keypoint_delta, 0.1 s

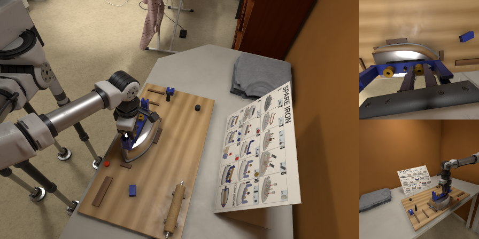R -116 637 408, 0 100 -1, -14 0 -99, 23. Base. Camera 752, 6 80 60, 100 -7 0

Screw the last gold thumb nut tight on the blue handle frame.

R500500501514500485484500514 B500500500
